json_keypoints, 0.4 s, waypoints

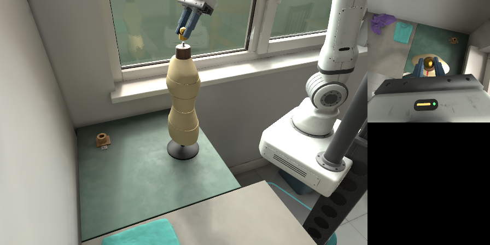R 399 394 494, 1 56 -83, 100 -2 0, 25. Base. Camera -158 886 721, 59 -53 -61, -66 -75 0
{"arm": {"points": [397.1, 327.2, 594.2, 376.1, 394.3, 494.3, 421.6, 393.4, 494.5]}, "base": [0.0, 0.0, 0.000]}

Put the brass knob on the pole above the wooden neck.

{"arm": {"points": [396.4, 326.8, 585.4, 388.2, 393.6, 485.6, 408.2, 393.2, 485.7]}, "base": [-0.2, 0.0, 0.000]}
